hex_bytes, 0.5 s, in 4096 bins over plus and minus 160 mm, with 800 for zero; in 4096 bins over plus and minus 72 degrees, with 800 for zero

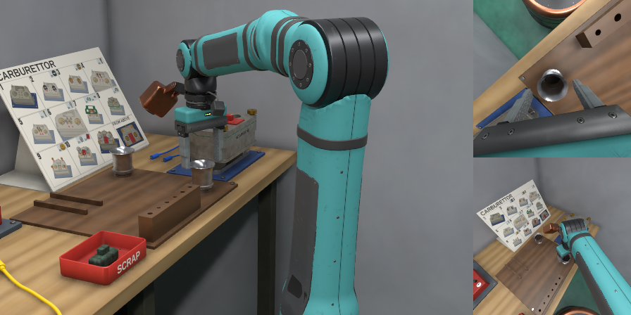R -78 466 1483, 0 100 0, -75 0 -66, 80. Camera 539, 0 30 95, 100 0 0

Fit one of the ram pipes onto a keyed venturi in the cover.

8018008DF80080080046B
